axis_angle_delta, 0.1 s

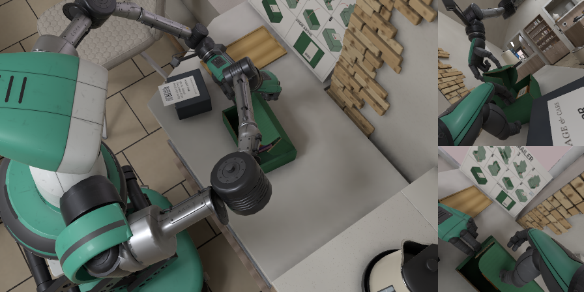R 559 46 895, -16 -4 -99, 98 14 -16, 49, tips 15 13 124, 24 77 125, 6 77 125, -10 40 66, -22 39 60. L 532 139 782, 10 -63 -77, -10 77 -63, 41, tips 15 -19 124, 24 -74 125, 7 -76 126, -10 -41 66, -22 -39 60. Base. Camera 186 -527 2041, 16 39 -90, 88 -48 -5

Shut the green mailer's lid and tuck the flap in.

right position: -2.3 0.1 -2.3; rotation: 0.12 -0.99 -0.01 13.2; gripper: 3.2; thumb: 0.0 0.5 0.0; middle: 0.0 0.0 0.0; ring: 0.0 0.0 0.0; little: 0.0 0.0 0.0
left position: -0.1 -0.1 -1.1; rotation: 0.95 0.32 -0.02 1.7; gripper: 2.6; thumb: 0.0 0.0 0.0; index: 0.0 0.4 -0.1; middle: -0.1 0.8 0.0; ring: 0.0 0.0 0.0; little: 0.0 0.0 -0.1
base: 0.0 0.0 0.0
